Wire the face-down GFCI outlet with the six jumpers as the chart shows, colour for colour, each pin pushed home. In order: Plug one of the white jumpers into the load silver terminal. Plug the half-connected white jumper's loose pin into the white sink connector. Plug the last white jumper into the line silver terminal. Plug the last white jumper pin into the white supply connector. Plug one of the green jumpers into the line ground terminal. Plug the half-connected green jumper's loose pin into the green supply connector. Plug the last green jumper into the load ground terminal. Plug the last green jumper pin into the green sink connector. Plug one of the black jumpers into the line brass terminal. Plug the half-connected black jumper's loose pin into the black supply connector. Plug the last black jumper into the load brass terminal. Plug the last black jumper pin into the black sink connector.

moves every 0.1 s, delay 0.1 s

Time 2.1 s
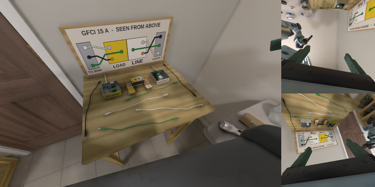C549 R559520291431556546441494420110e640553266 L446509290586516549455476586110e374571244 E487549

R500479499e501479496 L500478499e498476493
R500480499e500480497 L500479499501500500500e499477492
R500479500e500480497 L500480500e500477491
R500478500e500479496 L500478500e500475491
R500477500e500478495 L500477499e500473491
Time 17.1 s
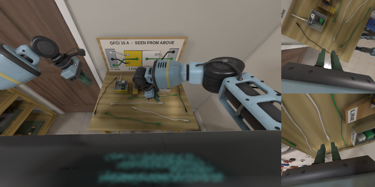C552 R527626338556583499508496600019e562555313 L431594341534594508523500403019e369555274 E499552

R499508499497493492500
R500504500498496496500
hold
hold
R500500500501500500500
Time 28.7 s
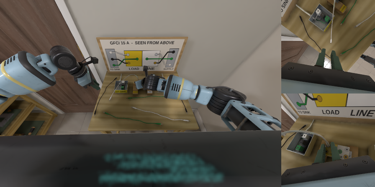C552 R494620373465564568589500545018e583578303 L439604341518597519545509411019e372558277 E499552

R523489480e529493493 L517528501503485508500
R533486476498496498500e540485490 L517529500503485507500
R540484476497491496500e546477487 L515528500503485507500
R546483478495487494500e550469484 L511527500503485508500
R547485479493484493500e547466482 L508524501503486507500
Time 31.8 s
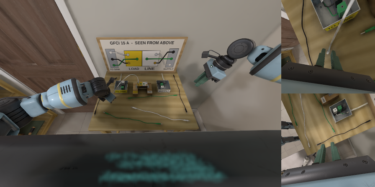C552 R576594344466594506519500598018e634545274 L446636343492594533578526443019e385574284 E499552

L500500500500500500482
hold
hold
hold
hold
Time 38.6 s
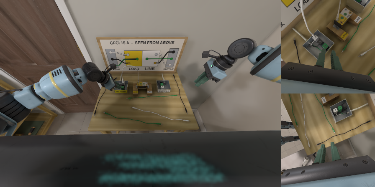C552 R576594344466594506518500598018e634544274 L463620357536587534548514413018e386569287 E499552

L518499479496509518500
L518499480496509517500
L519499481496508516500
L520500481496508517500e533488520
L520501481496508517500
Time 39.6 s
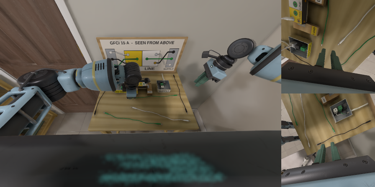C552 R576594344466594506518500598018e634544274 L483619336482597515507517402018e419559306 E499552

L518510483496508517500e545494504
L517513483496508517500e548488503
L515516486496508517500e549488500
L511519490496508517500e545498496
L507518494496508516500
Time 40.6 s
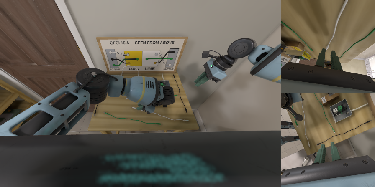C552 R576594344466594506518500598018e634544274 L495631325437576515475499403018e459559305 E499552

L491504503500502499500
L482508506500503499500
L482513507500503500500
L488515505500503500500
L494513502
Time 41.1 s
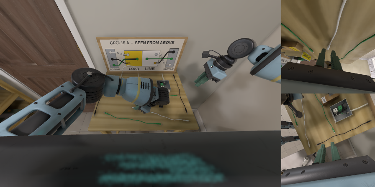C552 R576594344466594506518500598018e634544274 L490634327438576518471499404018e454560306 E499552

L498508501
hold
hold
hold
L500501500499500500482
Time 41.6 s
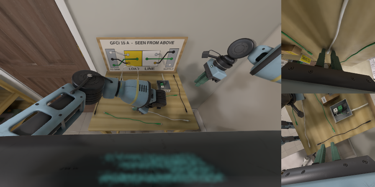C552 R576594344466594506518500598018e634545274 L488638328438576519470499405018e453562306 E499552

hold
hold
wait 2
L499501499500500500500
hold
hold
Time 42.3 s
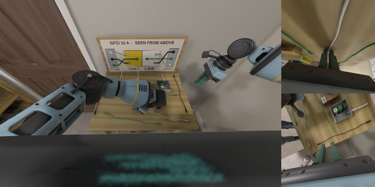C552 R576594344466594506518500598018e634545274 L488638328438576519470499405007e453562306 E499552

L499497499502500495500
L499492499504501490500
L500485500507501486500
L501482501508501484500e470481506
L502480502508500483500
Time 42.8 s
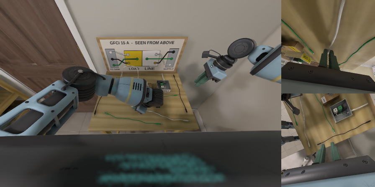C552 R576594344466594506518500598018e634544274 L488635328448582525469509405007e445558308 E499552

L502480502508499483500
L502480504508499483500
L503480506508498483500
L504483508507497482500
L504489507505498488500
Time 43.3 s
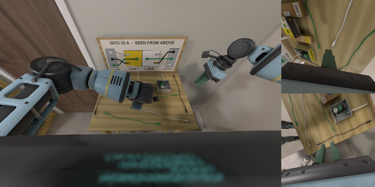C552 R576594344466594506518500598018e634545274 L489624330476589538477533408000e429551309 E499552

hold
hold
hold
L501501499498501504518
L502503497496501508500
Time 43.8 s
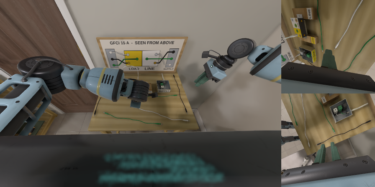C552 R576594344466594506518500598018e634545274 L490621332485590542483539410000e424550308 E499552

L505506495495502511500
L507509493494502513500
L507510493494502514500
L506511493494503515500
L505511494494503515500
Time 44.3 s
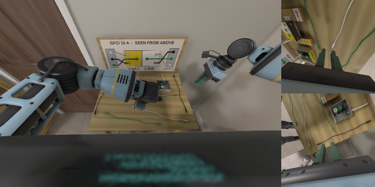C552 R576594344466594506518500598018e634544274 L493625329465588533472524407018e440552309 E499552

L505511494493502514500
L505510495493502514500
L503510497494503514500
L501508498495502512500
L500504499496501509500
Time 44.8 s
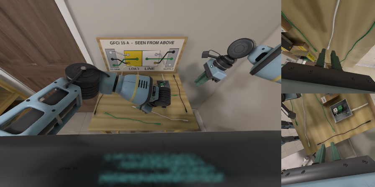C552 R576594344466594506518500598018e634544274 L495630326446580525464505407018e453556307 E499552

hold
L500501500500501501500
hold
L500500500500500500500
L499500501
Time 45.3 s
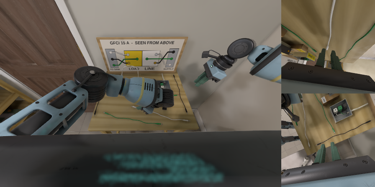C552 R576594344466594506518500598018e634544274 L495631326440576524462499407018e458558306 E499552

L492504505500499500500
L484508508500498500500
L483512508500497500500
L487514507500497500500
L493513504
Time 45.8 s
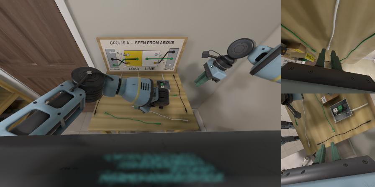C552 R576594344466594506518500598018e634545274 L490634329439576522465498406018e454559306 E499552

L498509501
Le501499500
L500501500
hold
hold
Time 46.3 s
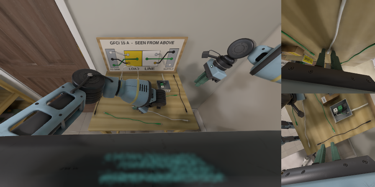C552 R576594344466594506518500598018e634545274 L488638330439576521466499406018e454561306 E499552

L500501500500500499482
hold
L500500499500500500500
hold
hold
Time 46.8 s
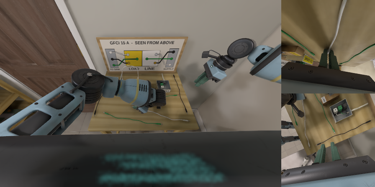C552 R576594344466594506518500598018e634545274 L488638330439576521466499406007e454561306 E499552

hold
L500497500502500495500
L500492500504501490500
L500486501507501486500
L500482501508500484500
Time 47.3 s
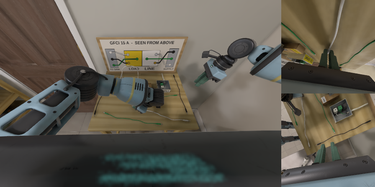C552 R576594344466594506518500598018e634544274 L488636329447581525466507406007e449559307 E499552

L501480502508500483500
L502480503508499482500
L502481503507498482500e469487501
L503480505507498482500
L505482508507497482500
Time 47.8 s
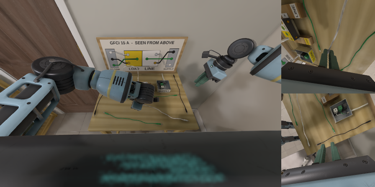C552 R576594344466594506518500598018e634545274 L489624331478589539475533409007e428550309 E499552

L506484510507496482500
L508487512506495482500
L508489514506495483500
L508491516506495483500
L509493518506494482500
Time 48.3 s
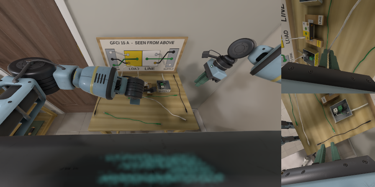C552 R576594344466594506518500598018e634544274 L493617337500588548494548412007e418550307 E499552

L509495518505493482500
L509495518504492483500
L508495518503491483500e491510495
L508495518503491483500e493510495
L508496517503490483500
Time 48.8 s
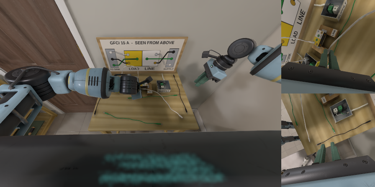C552 R576594344466594506518500598018e634545274 L498615347520580556524552418007e412556305 E499552

L508496517502490483500
L508496518501489484500
L507495519500489485500
L508496519500488485500
L508496518499488485500
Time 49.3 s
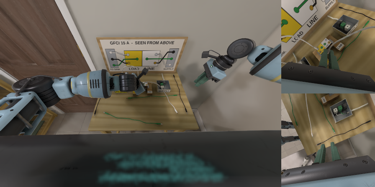C552 R576594344466594506518500598018e634545274 L502612357530571564554542427007e410564302 E499552

L508498518498488485500
L507498518498487485500
L508500518497487486500e511511500
L508501518496487487500
L508502518495486487500
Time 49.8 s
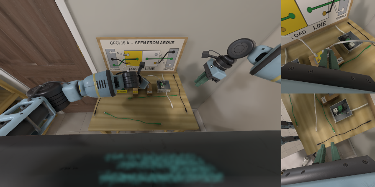C552 R576594344466594506518501598018e634545274 L507612368533565569581518444007e417572302 E499552

L508503517494486488500
L506505513495489490500
L504506509497492493500
L502506505498496496500
L501504502
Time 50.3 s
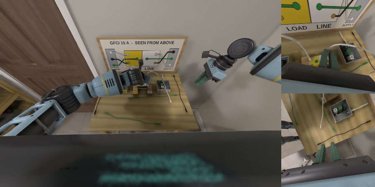C552 R576594344466594506518500598018e634544274 L509614374530565570591501459007e423577301 E499552

L500502500500500500500
hold
hold
hold
hold
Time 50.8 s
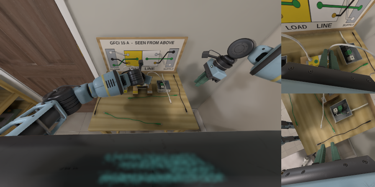C552 R576594344466594506518500598018e634544274 L509615374530565569591500460007e424577301 E499552

hold
hold
L500505500
L499511499
L500513499
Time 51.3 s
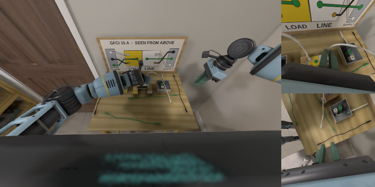C552 R576594344466594506518500598018e634545274 L509617374530565569591501459007e424578301 E499552

L500512500
L500509500
L500507500
L500505500
L500504500
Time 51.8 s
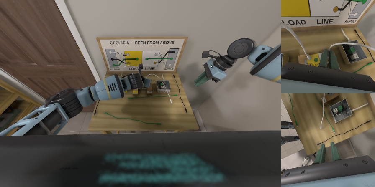C552 R576594344466594506518500598018e634544274 L509622374530565569591501459007e424581299 E499552

hold
hold
hold
L500507500e501499501
L500512500499500501500
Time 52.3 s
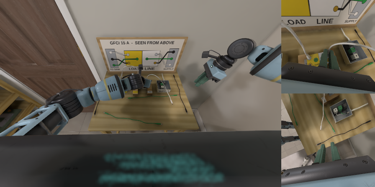C552 R576594344466594506518500598018e634545274 L509622374531565570591500459007e424581299 E499552

L499515500498500501500
L499517499497500501500
L498520499496500502500
L498522499495500502500
L498521499
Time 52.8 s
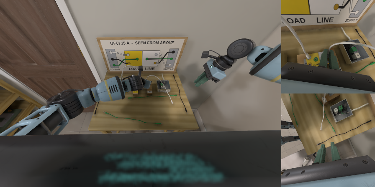C552 R576594344466594506518500598018e634545275 L509625375531564570591501459007e425582300 E499552

L498519499
hold
hold
L499511500496499502500
L500505500497499501500
L500503500498500501500
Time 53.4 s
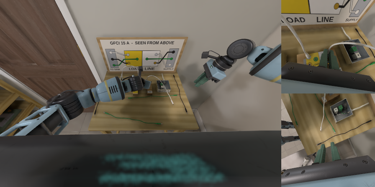C552 R576594344466594506518501598018e634545275 L509625374531564570591501459007e425582299 E499552

hold
hold
hold
R496503499501504498500 L500502500499500501511
R491506498501509496500 L500501500
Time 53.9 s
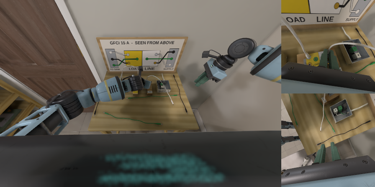C552 R576594344466594507519500598018e634544274 L509625374531565570591501459007e425582299 E499552

R484510496502513495500
R478514494502516494500 L499499500
R475517492502517494500 L497499496
R474518493503517494500 L494496491
R475519493503516494500 L486493484
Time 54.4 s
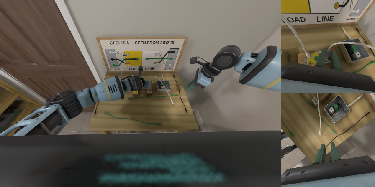C552 R565600340479596518544493589018e632545277 L508624373530566569591501459018e424582299 E499552

R476520493502516494500 L479489479e470495495
R478520494502517493500 L469485476498504502500
R479522494502517493500 L461482475496509504500
R481524494502517494500e478508523 L456483476495513506500
R483525494502517494500 L455482478494516507500
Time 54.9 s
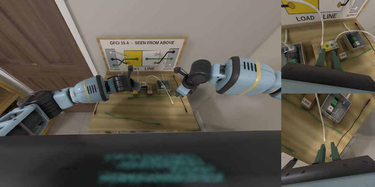C552 R553612337498597525568483571018e624549287 L493616361533569564588503452018e406577296 E499552

R488524496503517494500 L454482480493517508500
R493522498503516494500 L454482483494517508500
R496517498502514495500 L453483484494517507500e462467479
R498511498501511496500 L452483485493517507500
L451482486493518508500
